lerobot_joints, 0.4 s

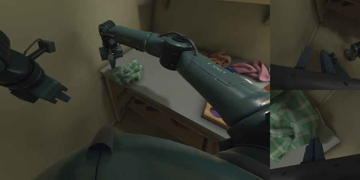R joints 88 0 -86 42 -100 81 -145, 635 -15 860, 19 4 -98, -13 99 1, 2. L joints 88 50 -68 136 84 -103 42, 366 164 959, 34 -1 -94, -61 -76 -21, 28. Torso joints 299. Base. Head -14 48. Camera 105 -19 1225, 64 -16 -75, -24 -97 0
{"right_j1.pos": 87.6, "right_j2.pos": -0.1, "right_j3.pos": -86.2, "right_j4.pos": 42.0, "right_j5.pos": -100.2, "right_j6.pos": 81.2, "right_j7.pos": -144.8, "right_grip.pos": 2, "left_j1.pos": 88.0, "left_j2.pos": 49.8, "left_j3.pos": -68.4, "left_j4.pos": 135.8, "left_j5.pos": 83.7, "left_j6.pos": -102.8, "left_j7.pos": 42.2, "left_grip.pos": 25, "t1.pos": 299.0, "forward.pos": 0.0, "left.pos": 0.0, "turn_left.pos": 0.0, "pan.pos": -13.8, "tilt.pos": 48.5}

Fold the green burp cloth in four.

{"right_j1.pos": 93.4, "right_j2.pos": 3.7, "right_j3.pos": -83.7, "right_j4.pos": 48.5, "right_j5.pos": -98.6, "right_j6.pos": 86.4, "right_j7.pos": -130.1, "right_grip.pos": 2, "left_j1.pos": 88.0, "left_j2.pos": 49.7, "left_j3.pos": -68.4, "left_j4.pos": 135.8, "left_j5.pos": 83.7, "left_j6.pos": -102.8, "left_j7.pos": 42.3, "left_grip.pos": 25, "t1.pos": 299.1, "forward.pos": -0.1, "left.pos": -0.1, "turn_left.pos": 0.0, "pan.pos": -13.8, "tilt.pos": 48.5}
